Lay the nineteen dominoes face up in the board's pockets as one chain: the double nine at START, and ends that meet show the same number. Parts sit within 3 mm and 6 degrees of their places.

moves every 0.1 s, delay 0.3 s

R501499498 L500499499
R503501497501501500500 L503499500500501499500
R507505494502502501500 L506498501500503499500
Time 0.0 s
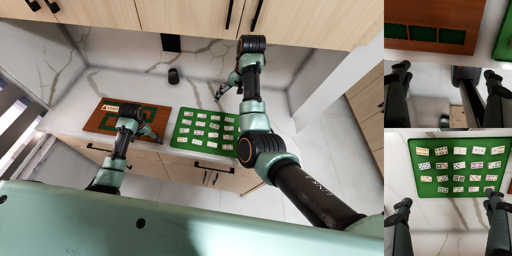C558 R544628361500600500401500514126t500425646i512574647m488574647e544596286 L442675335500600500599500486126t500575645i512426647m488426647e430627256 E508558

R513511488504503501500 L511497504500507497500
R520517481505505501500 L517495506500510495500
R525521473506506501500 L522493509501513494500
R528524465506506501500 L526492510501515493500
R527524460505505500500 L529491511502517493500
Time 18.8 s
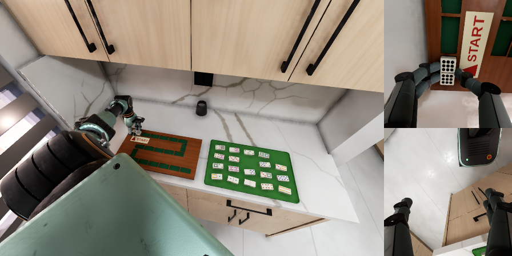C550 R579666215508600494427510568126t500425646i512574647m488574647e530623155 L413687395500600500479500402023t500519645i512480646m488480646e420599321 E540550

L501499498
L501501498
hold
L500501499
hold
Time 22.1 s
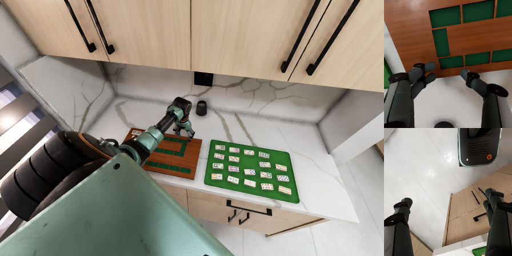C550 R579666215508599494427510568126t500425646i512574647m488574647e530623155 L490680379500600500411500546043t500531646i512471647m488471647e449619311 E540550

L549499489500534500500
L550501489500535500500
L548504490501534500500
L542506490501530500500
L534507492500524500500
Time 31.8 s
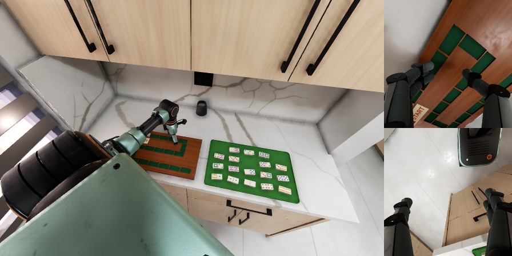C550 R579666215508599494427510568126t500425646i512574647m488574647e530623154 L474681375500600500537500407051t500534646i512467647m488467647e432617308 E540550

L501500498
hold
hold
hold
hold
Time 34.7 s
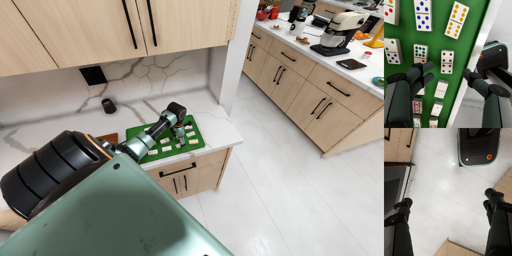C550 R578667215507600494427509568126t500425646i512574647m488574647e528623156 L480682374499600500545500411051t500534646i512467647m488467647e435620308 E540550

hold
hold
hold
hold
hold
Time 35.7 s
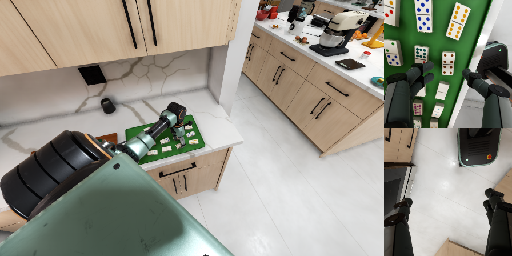C550 R579666215508599494427510568126t500425646i512574647m488574647e530623154 L481683373500600500545500411051t500534646i512467647m488467647e438620306 E540550

L500509499t500494500i500506500m500506500
L499505499t500494500i500506500m500506500
L500502499t500494500i500506500m500506500
L500500498500501500500t500494500i500506500m500506500
Lt500494500i500506500m500506500
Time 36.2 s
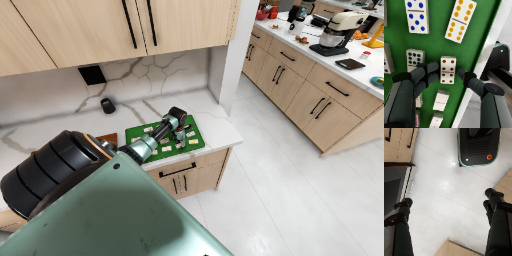C550 R579666215508600494427510568126t500425646i512574647m488574647e530623154 L482690373500600499545500411032t500525646i512476647m488476647e441621306 E540550

L500497499t500497499i500502499m500502499
L500491499t500494497i500504498m500504498
L499484499t500491496i500507497m500506497
L495480500
L489480500500502500500
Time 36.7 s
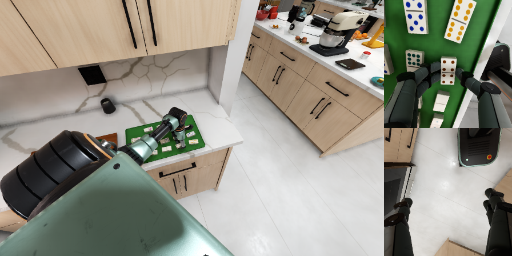C550 R579666215508600494427510568126t500425646i512574647m488574647e530623155 L482690373500600499544500410024t500521647i512480647m488480647e441621306 E540550

L482484502500504500500
L475490504500505500500
L466494506500506500500
L459498506500507500500
L455498507500508500500
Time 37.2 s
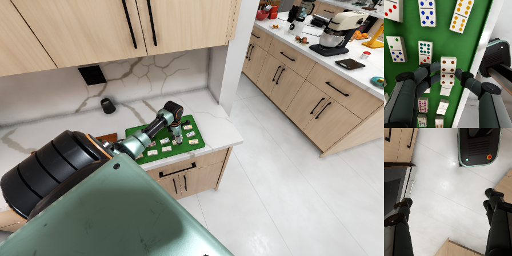C550 R579666215508600494427510568126t500425646i512574647m488574647e529622154 L476681374500600500540500408023t500520646i512480647m488480646e435618307 E540550

L453498508500509500500
L451498508500510500500
L452499508500509499500
L453499508500509500500
L452498508500509500500
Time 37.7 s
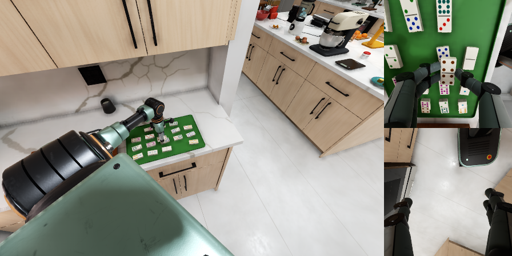C550 R579666215508600494427510568126t500425646i512574647m488574647e530623154 L453680379500600500526500403023t500520646i512480647m488480646e418608310 E540550

L452498508501509500500
L453499507501509500500
L452499507500509500500
L454498508500509501500
L459498507501508501500
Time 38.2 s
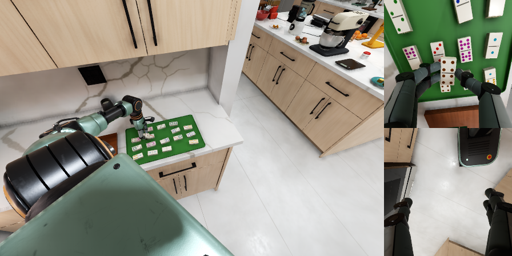C550 R579666215508600494427510568126t500425646i512574647m488574647e530623154 L426680384500600500509500400023t500520646i512480647m488480646e406595312 E540550

L467499505500507500500
L477498503500505500500
L486498501500503501500
L492498500
hold
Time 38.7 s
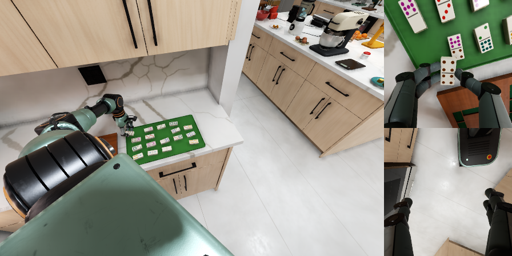C550 R579666215508599494427510568126t500425646i512574647m488574647e530622154 L404680388501600499494499400023t500520646i512480647m488480646e405590315 E540550

hold
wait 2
L501499499
hold
L502498499
hold
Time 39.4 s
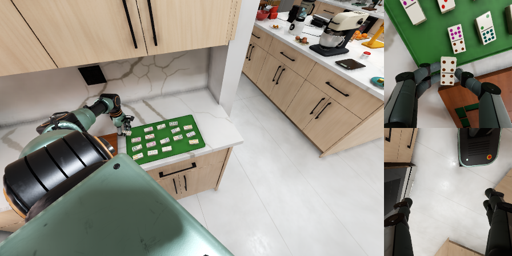C550 R579666215508599494427510568126t500425646i512574647m488574647e530622154 L401680388499600499492499400023t500520646i512480647m488480646e405590315 E540550

hold
hold
B501502504
B502510516
B503521531
L497502501500500499500 B505531546
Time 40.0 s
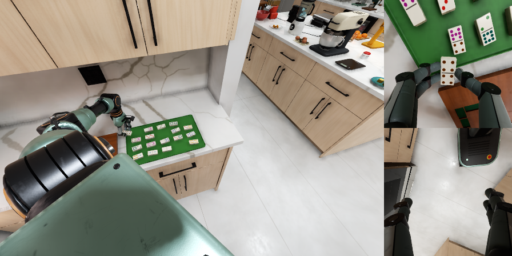C550 R579666215508600494427510568126t500425646i512574647m488574647e530622154 L402680388499600499492499400023t500520646i512480647m488480646e406590315 E540550

L495504503 B506538558
B506542566
B506543566
B506542565
B505536556
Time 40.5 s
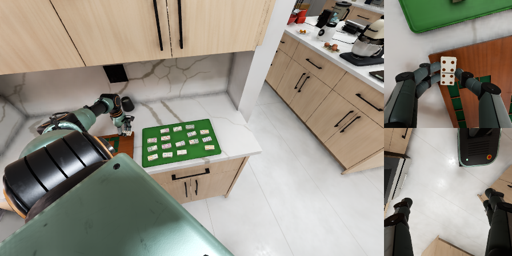C550 R579667215507600494427509568126t500425646i512574647m488574647e529623156 L401679389499600500492500400023t500520646i512480647m488480646e404591317 E540550

B504528545
B503520532
B502509515
hold
hold
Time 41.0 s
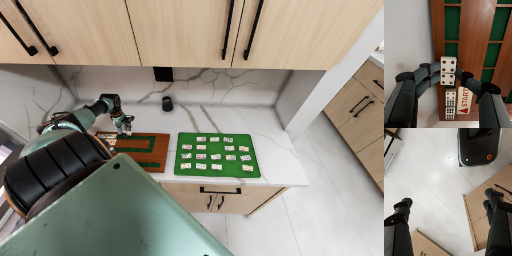C550 R580666214508599493427510568126t500425646i512574647m488574647e532622152 L402681388500600499492499400023t500520646i512480647m488480646e406590314 E540550

hold
hold
hold
hold
hold
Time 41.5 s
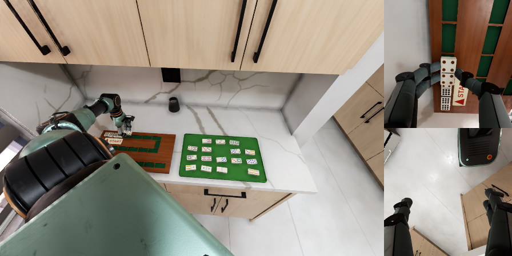C550 R579667215507600494427510568126t500425646i512574647m488574647e530622154 L401680389500600500492500400023t500520646i512480647m488480646e404590316 E540550

hold
hold
L500504498
L499510499
L500512500
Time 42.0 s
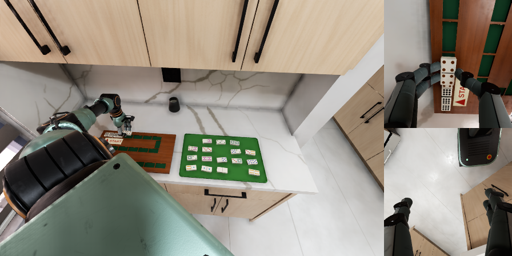C550 R580666214508599494427510568126t500425646i512574647m488574647e531622154 L402680388500600499492499400023t500520646i512480647m488480646e406590315 E540550

L500510500
L501506499
hold
hold
hold
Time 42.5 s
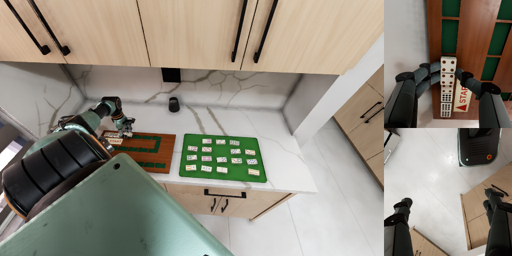C550 R579666215508599494427510568126t500425646i512574647m488574647e530623154 L401685388500600499492499400023t500520646i512480647m488480646e410594316 E540550

hold
hold
L499500499500499500500
L499501499
L500502498
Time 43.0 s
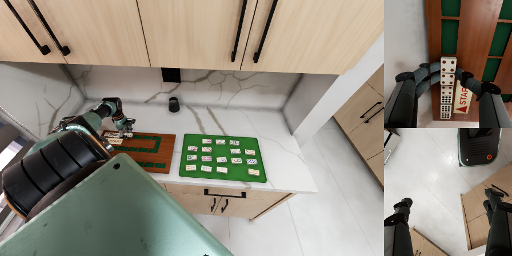C550 R579666215508600494427510568126t500425646i512574647m488574647e530623154 L401686389500600500492500400023t500520646i512480647m488480646e410595317 E540550

L501502498
hold
hold
L500499499t500494498i500505498m500504499
Lt500498500i500502500m500502500
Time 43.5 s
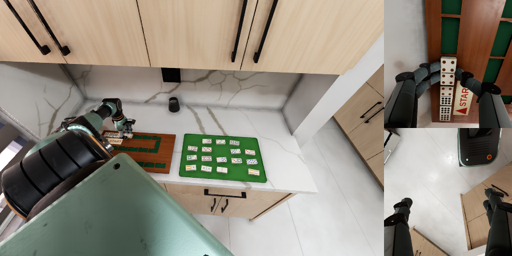C550 R579666215508600494427510568126t500425646i512574647m488574647e530622154 L401687388500600499493499400023t500520646i512480647m488480646e412596317 E540550

L500498499t500501500i500499500m500499500
L500497499t500502500i500498500m500498500
L500491499t500503500i500497500m500496500
L501484499t500504500i500496500m500495500
L505484497t500508500i500492500m500493500
L511488496m500494500
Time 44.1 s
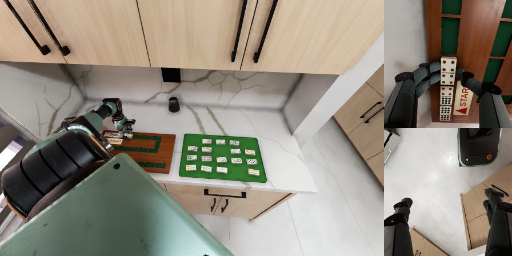C550 R579666215508600494427510568126t500425646i512574647m488574647e530623154 L401687389500600499493499400026t500522646i512479647m488479647e412596317 E540550

L519491494
L527494493
L537497491500501500500
L545498490
L549498488500501499500
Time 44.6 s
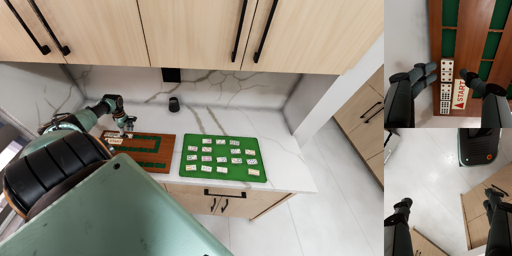C550 R579666215508599494427510568126t500425646i512574647m488574647e530623154 L406681388500600500493500400042t500530646i512471647m488471647e405591315 E540550

L552498488500501499500
L552499488
L551499488500501500500
L552499488
L553498488500501500500
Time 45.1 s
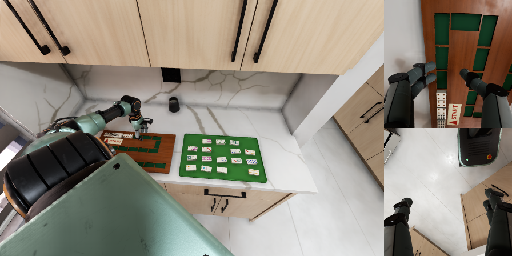C550 R579666215508599494427510568126t500425646i512574647m488574647e530623154 L430680382500600500491500400043t500530646i512470647m488471647e406595312 E540550

L553498488
L551499488500501500500
L552499488500502500500
L551499488
L552501488
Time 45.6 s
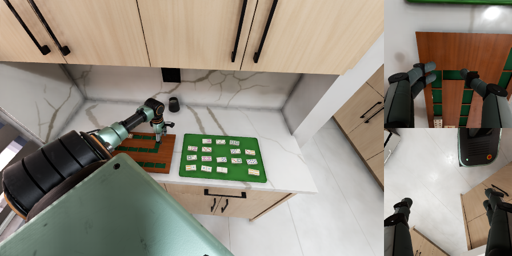C550 R579666215508599494427510568126t500425646i512574647m488574647e530623154 L458680377500600500490500401043t500530646i512470647m488471647e419609309 E540550

L551504488500501499500
L546506489
L536507491501501500500
L525507493
L515506495
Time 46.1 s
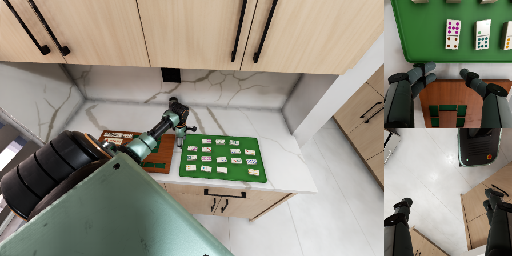C550 R579666215508599494427510568126t500425646i512574647m488574647e530623155 L487681371500600499487500401043t500530646i512470647m488471647e442621305 E540550

L507504497
hold
hold
hold
hold
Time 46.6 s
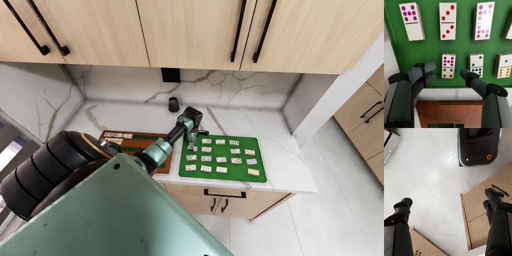C550 R579666215508600494427510568126t500425646i512574647m488574647e529622154 L500685368500600500486500401043t500530646i512470647m488471647e454624303 E540550

hold
L498499499
hold
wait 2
L500507499t500494500i500505500m500505500
L500514499
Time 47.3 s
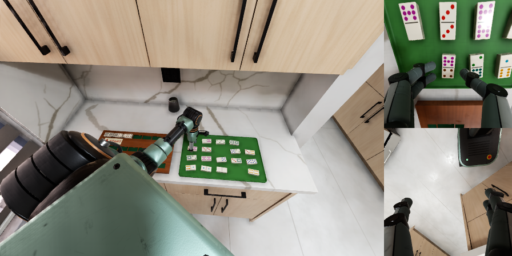C550 R579666215508600494427510568126t500425646i512574647m488574647e529622154 L499685368500600500486500401043t500530646i512470647m488471647e454624302 E540550

L500512498t500494500i500505500m500505500
L500507499500500500500t500494500i500505500m500505500
Lt500494500i500505500m500505500
Lt500494500i500505500m500505500
L499499499t500494500i500505500m500505500
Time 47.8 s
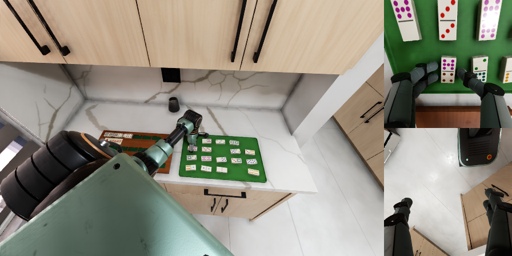C550 R579666215508600494427510568126t500425646i512574647m488574647e529622154 L499689368500600500486500401033t500525646i512475647m488475647e455625302 E540550

L499498499t500498499i500502499m500502499
L499492499t500495498i500504499m500504499
L499484499t500491496i500506497m500506497
L495480500i500506498m500506498
L490480501i500507498m500507498
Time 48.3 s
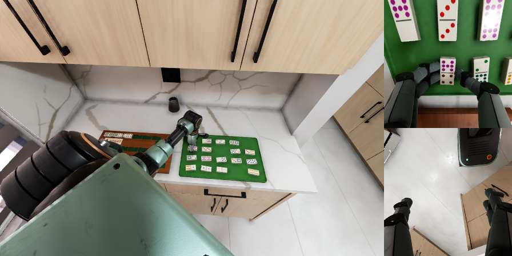C550 R579666215508600494427510568126t500425646i512574647m488574647e529622154 L499690368500600500486500401024t500520647i512479647m488479647e455625302 E540550

L482485503
L474490505
L464494508500499500500
L457496510
L452498510499499500500
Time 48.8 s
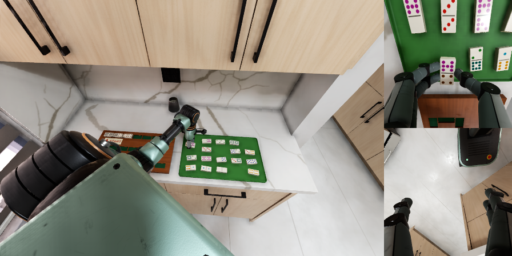C550 R579666215508600494427510568126t500425646i512574647m488574647e529622155 L495681369500600500486500401023t500519645i512479646m488479646e449623304 E540550

L451499510
L450499510500499500500
L451499510
L450499511500499500500
L451499511500499500500
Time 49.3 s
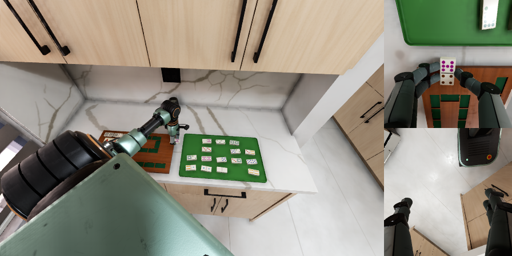C550 R579666215508600494427510568126t500425646i512574647m488574647e530622154 L472680374500600499488499401023t500519645i512479646m488479647e429616308 E540550

L450498511
L451499510501499500500
L449500510
L451501510500499500500
L457503509
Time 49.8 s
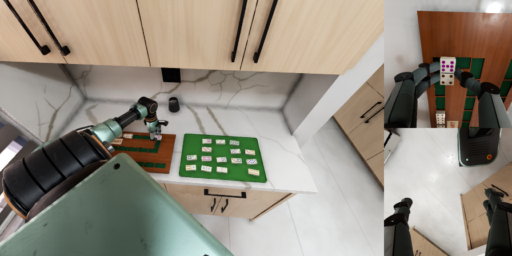C550 R579666215508600494427510568126t500425646i512574647m488574647e530623154 L445680381500600499489499401023t500519645i512479646m488479647e412602311 E540550

L465504507500499501500
L475504505
L485503503
L493501500501500500500
hold
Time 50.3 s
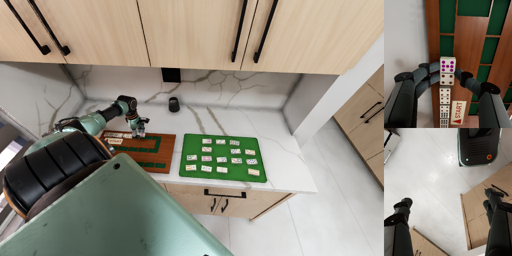C550 R579666215508600494427510568126t500425646i512574647m488574647e530623154 L420682386500600499491499400023t500519645i512479646m488479647e407595313 E540550

hold
hold
hold
hold
hold
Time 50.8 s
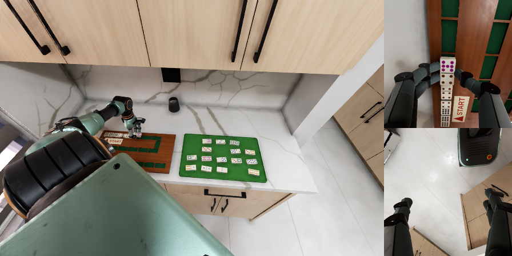C550 R579666215508599494427510568126t500425646i512574647m488574647e530623154 L416683387500600500492500400023t500519645i512479646m488479647e408595314 E540550

L501498499
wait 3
L501503498
L501507498
L501507498
L500505499
L500504499
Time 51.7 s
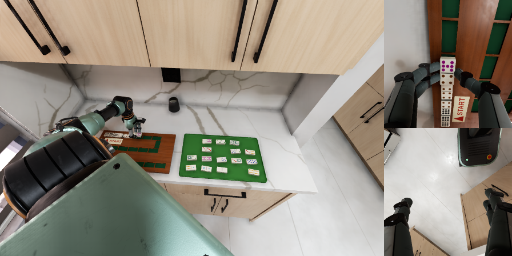C550 R579666215508600494427510568126t500425646i512574647m488574647e530623154 L416684387500600500492500400023t500519645i512479646m488479647e408595314 E540550

L500503499
hold
hold
hold
L500499498t500494499i500505499m500505499
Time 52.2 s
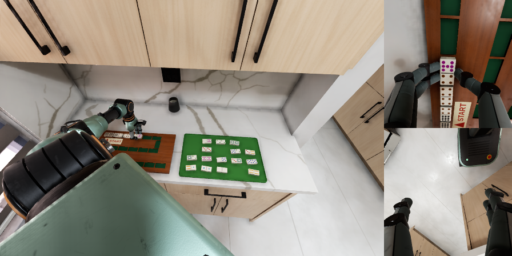C550 R579666215508600494427510568126t500425646i512574647m488574647e530623154 L416687387500600500492500400023t500519645i512479646m488479646e411598314 E540550

Lt500498500i500502500m500502500
Lt500501500i500499500m500499500
L500498499t500502500i500498500m500498500
L500491498t500504500i500497500m500497500
L501484498t500504500i500496500m500496500
L504484497t500509500i500493500m500493500
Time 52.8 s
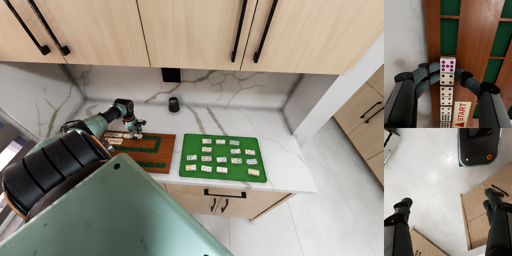C550 R579666215508600494427510568126t500425646i512574647m488574647e530623154 L416687387500600500491500400024t500520646i512478647m488479647e410598314 E540550

L510488495i500495500
L517491493
L525494491500499500500
L535497487
L542498484
